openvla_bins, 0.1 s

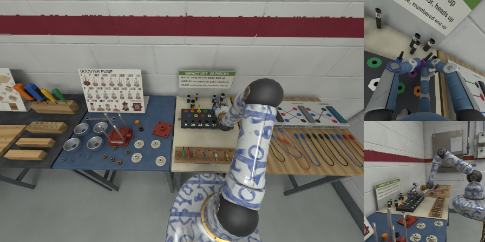R 269 -102 905, 17 -48 86, 99 10 -14, 7, tips 0 -17 147, 8 6 145, -6 5 145. Base. Camera 728, 0 -63 -78

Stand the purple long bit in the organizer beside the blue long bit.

128 130 129 130 125 130 0 128 128 128 128 128 128 128 128 128 128 128 128
